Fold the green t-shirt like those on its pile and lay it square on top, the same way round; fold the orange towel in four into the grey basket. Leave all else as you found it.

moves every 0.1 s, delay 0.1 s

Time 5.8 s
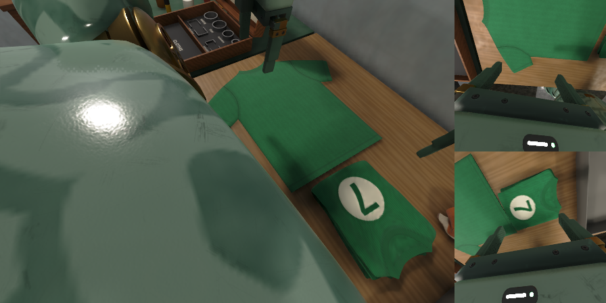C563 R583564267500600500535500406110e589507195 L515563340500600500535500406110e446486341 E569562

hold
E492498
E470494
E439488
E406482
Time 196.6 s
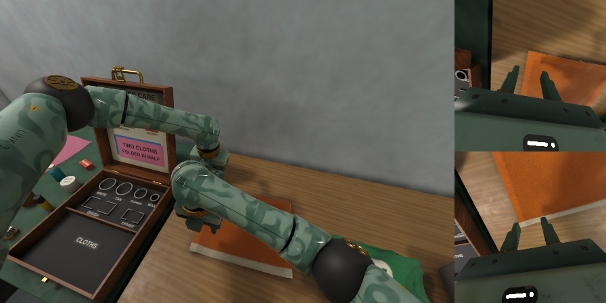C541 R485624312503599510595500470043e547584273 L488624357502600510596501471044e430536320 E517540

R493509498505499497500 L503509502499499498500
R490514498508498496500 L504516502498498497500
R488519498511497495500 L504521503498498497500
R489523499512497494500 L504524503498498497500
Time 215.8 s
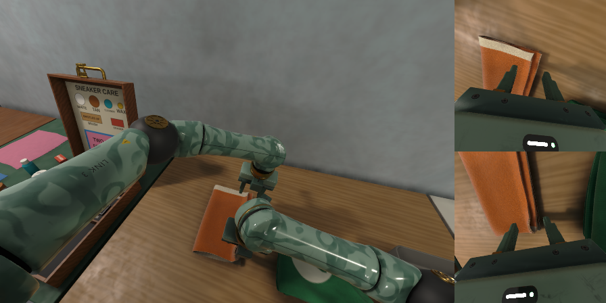C541 R509635306489596526596518476053e581593264 L519635346484598511595518476052e465554318 E517540

R496514502499500501500 L494514497
R498511501 L497511498
R499506500 L499506499
R500501499500500500500
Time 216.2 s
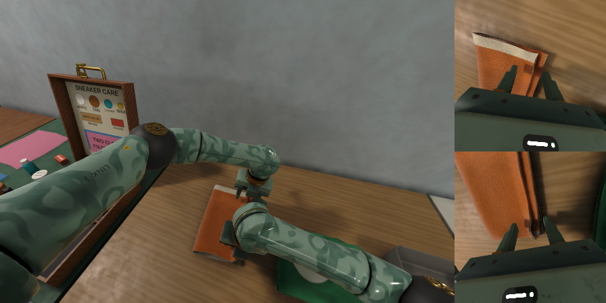C541 R508640307488596525595518476053e579594262 L518640346484598511595518476052e464557317 E517540

hold
R500499500
R500500500
R500503500 L500502500
R500506500 L499505500
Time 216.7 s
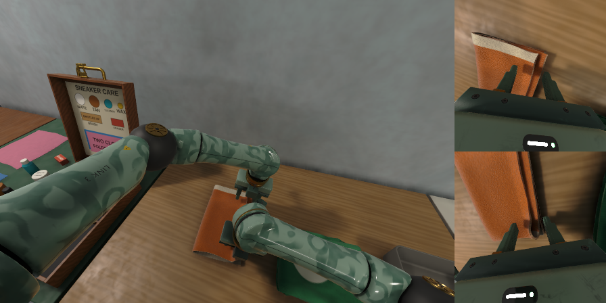C541 R508640307488596525595518476053e579595262 L518640346484598511595518476052e464557317 E517540

R499507500 L500507499e503501499
R499506499 L500507499
R500506499 L500506500501500500500
R500506500 L500506500
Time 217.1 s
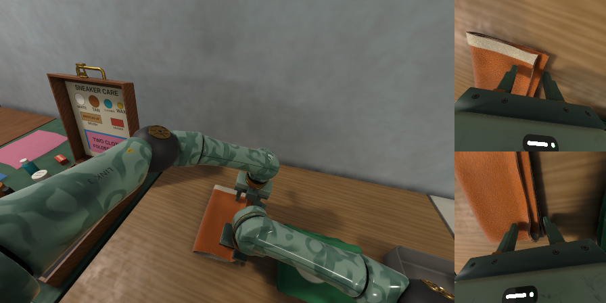C541 R508643307488596524595518476053e579596261 L517644346484598511595518476052e465558317 E517540

R500504500 L500503500
R500501500500499500500
hold
hold
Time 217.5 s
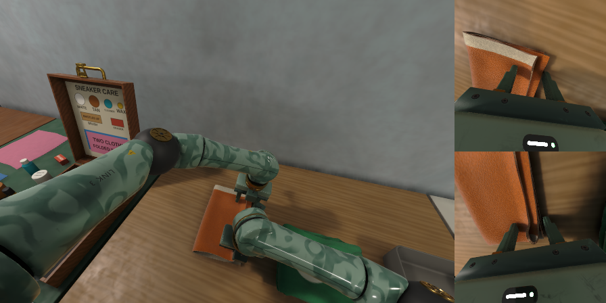C541 R508644307488596524596518477053e579596261 L517644346484598511595518476052e465559317 E517540

hold
R500501500 L500501500
R499502500 L499502500
R499503500 L499503500
R499503500 L499503500
R500503500 L499503500
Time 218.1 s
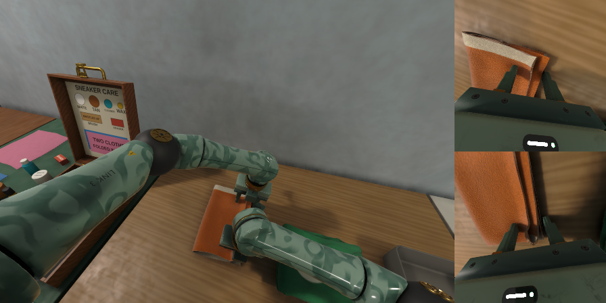C541 R507645307488596524596518477053e578596261 L517645346484598511595518476052e465560316 E517540

R500502500 L499503500
R500502500
hold
R500502500 L499502500
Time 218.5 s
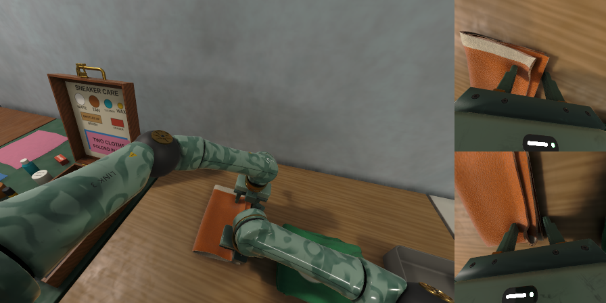C541 R507646307487596524595518477053e578597261 L517646346484598511595518477052e465560316 E517540

R499503501 L499503500
hold
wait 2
R499502501500500500494 L499503500500501500495
R498502501500500501500 L498503501500501501500
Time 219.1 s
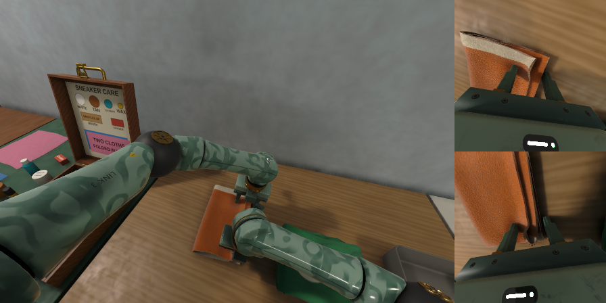C541 R507646307488596524596518477052e578597261 L517646346484598512595518476052e465560317 E517540

R498503501500500502493 L497503501500500503492
R498502501501500502500 L496503501501500503500
R498502501501500502495 L497502501501500503496
R497502501 L496502501501500503500
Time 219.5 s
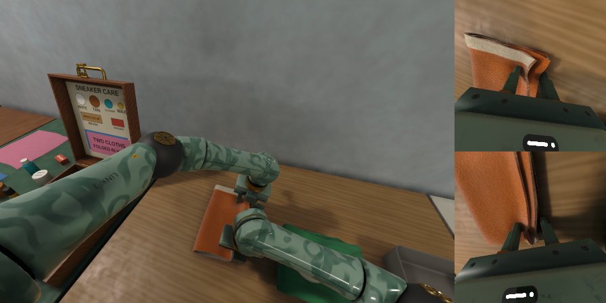C541 R506646308485596525595521477036e578597261 L516646347480597513595522476036e467560316 E517540

R497503501500500502494 L496502501501500503494
R496502501 L495503501500500503500
R497502500500501502495 L496502501500500503495
R497502501501501503500 L496502501501500503500
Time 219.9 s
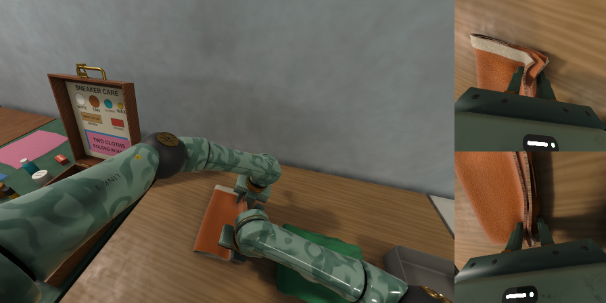C541 R505646308482595526594524477025e578598260 L515646347475596513593527477026e469560315 E517540

R497502501501500503494 L496502501501500503494
R497502501500500502500 L496502501501500503500
R497502500500500502493 L496503501501500502492
R496502500500500502500 L496502501501500503500
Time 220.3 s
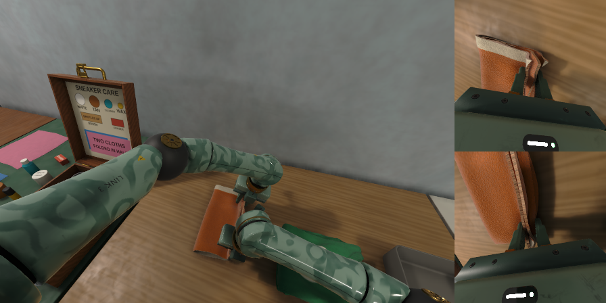C541 R504645309478594527593529477018e579598259 L514646347471595515592532477017e470560315 E517540

R497503500500500502491 L496502501500500503491
R497503500500500501491 L497503500500500501491
L498504500500500500500
R499504500500500500500
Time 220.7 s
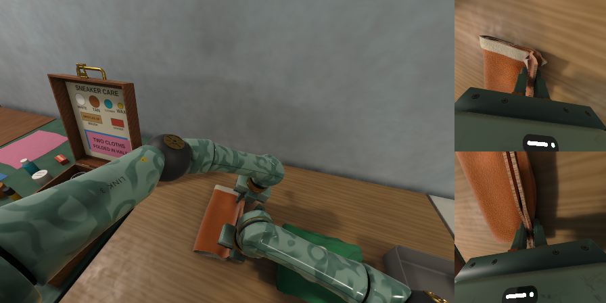C541 R503645309476593528592531477014e579598259 L513646347469594515591534477014e471561315 E517540

R499503499500500500493 L498503500500500500493
hold
R500504500499500500500
hold
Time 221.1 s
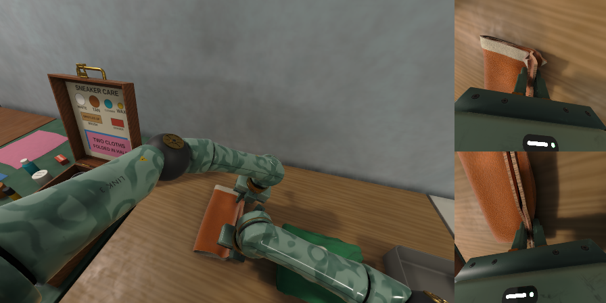C541 R503645309476593528592531477013e579599259 L513645347469594516591534477014e471560315 E517540

hold
L499503500
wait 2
R499500499499500499500 L498499500499500499500
R498495500499500498500 L497494501499500498500
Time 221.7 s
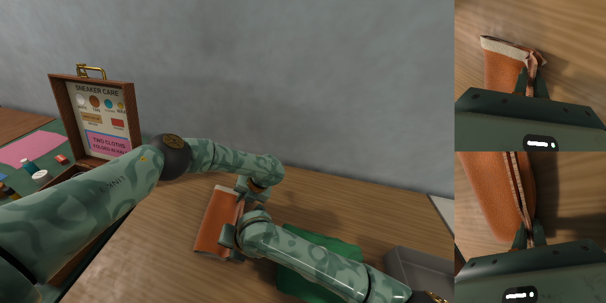C541 R503644309476593527592531477013e579598259 L513645347469594515591534477013e470560315 E517540

R497489501499500496500 L497489501499500497500
R496483501499500495500 L497483501499500496500
R496478501499501495500 L497478501498500494500
R496476501499501495500 L496476501498500493500
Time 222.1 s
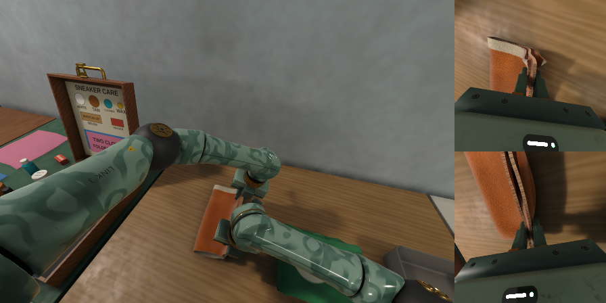C541 R501638309482595526594525476013e576595263 L511638348475596513593527476013e463554318 E517540

R496477501499500495500 L495477501499500494500
R496480500500500495500 L496479501499500494500
R497484500500500496500 L497484500499500495500
R498489500500500497500 L498489500500500496500
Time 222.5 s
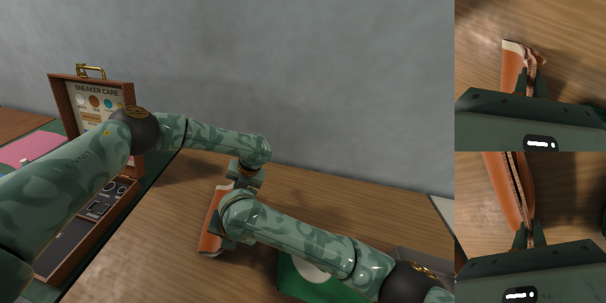C541 R500629309488596526595518476013e572590269 L510629348483598512595519476013e455548321 E517540

R499494500 L500494500
L500498500
hold
hold
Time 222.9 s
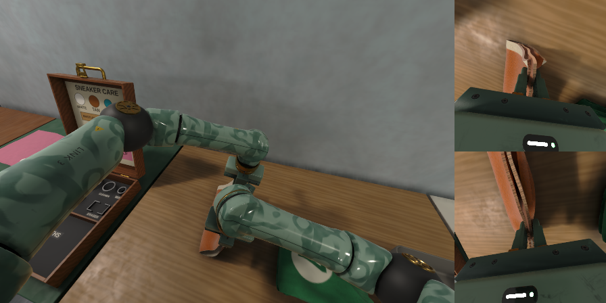C541 R500628309489596526596517476013e572589269 L509628348485598513595518476013e453547321 E517540

hold
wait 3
R500493499500500499500 L500493499500500498500
R500485499500500498500 L500486499500500497500
R500477499501501496500 L500477499500500497500
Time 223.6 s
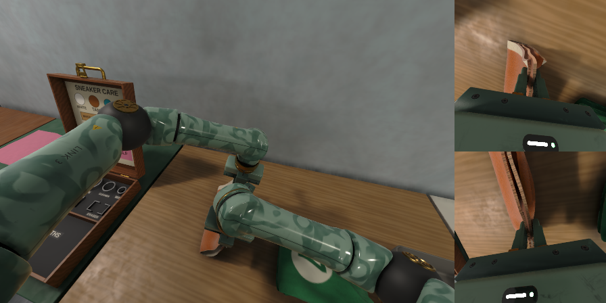C541 R500625309490596526596516476013e571587271 L509625348487598513596516476013e452546321 E517540

R500472499501501495500 L500471499501500496500
R501466500502501495500 L500466499501500495500
R501462500502500495500 L501463499501500495500
R503462499503500495500 L503462498502501496500
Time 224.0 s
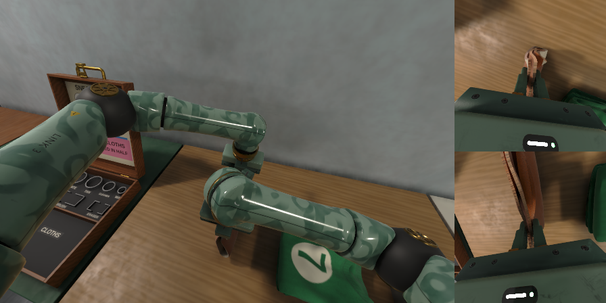C541 R500611309496596529596511476013e570576278 L510611348493599514597510476013e446537322 E517540

R505463498503501496500 L505462498502501497500
R506466497503501497500e503468510 L506465497502500498500
R507469497502500497500e504472507 L507469497501500498500
R506476498501500498500 L507476498501500498500
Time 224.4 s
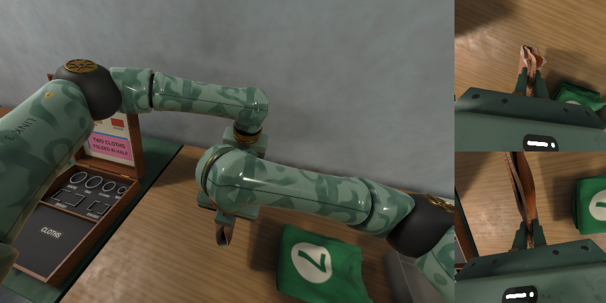C541 R502596308501594533597508476013e571562283 L512596347497598517597508476013e445529321 E517540

R504483498501500498500 L505483499501500498500
R502491499 L502491499
hold
hold
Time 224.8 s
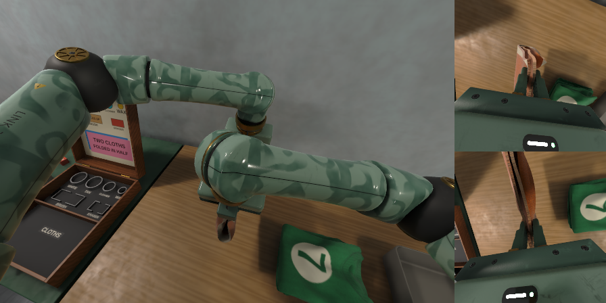C541 R504592308502594534597507476013e572557284 L513592346498598518597507476013e445526320 E517540

hold
E492503
E469510
E436521
